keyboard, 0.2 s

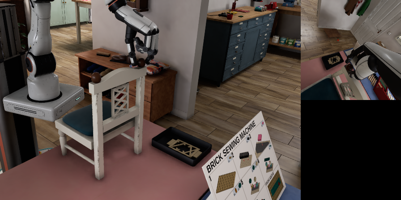R -16 315 979, 1 100 -1, 100 -1 -9, 9, tips 2 45 176, 41 87 179, 9 63 105, -14 57 94, -30 56 84. Base. Camera 1460, 2 44 90, 100 -5 0

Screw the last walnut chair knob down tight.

> x9 thumb 4 4 0 index -3 -5 0
